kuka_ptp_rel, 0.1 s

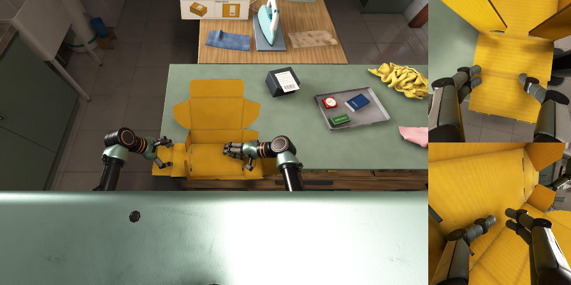R joints -8 0 86 52 -73 -89, 394 -60 876, 17 75 -63, 18 61 77, 16, tips 0 -15 144, 12 17 147, -12 18 147. L joints -9 11 95 40 -79 4, 391 192 872, 13 -47 -87, -99 -13 -7, 64, tips 0 42 145, 12 -39 147, -12 -39 146. Torso joints 890. Base. Head 0 66. Camera 103 2 1629, 41 0 -91, 0 -100 0

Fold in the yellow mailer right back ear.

R: GRIP(57.5)
L: GRIP(63.8)
